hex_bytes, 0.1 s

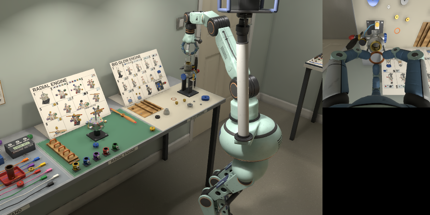R 198 787 2191, 0 100 1, -96 0 -26, 32, tips 0 -23 132, 21 12 132, -21 12 132. Base. Camera 1871, 1 48 88, 100 -2 0

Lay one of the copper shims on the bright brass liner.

7FC7F5873800800800E1C800800800800800800800800800800800800
